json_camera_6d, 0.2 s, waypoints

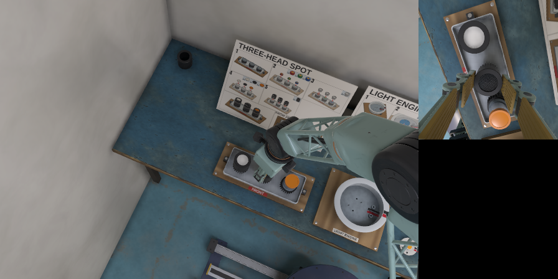R 197 103 1356, -1 32 95, 75 -62 23, 57. Base. Camera 1412, 1 -32 -95
{"arm": {"position": [0.197, 0.103, 1.356], "rotation": [-0.664, -0.710, 0.233, 0.747, -0.625, 0.226], "gripper": 0.057}, "base": [0.000, 0.000, 0.000]}

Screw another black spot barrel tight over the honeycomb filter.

{"arm": {"position": [0.197, 0.103, 1.356], "rotation": [-0.664, -0.708, 0.239, 0.747, -0.627, 0.220], "gripper": 0.072}, "base": [0.000, 0.000, 0.000]}
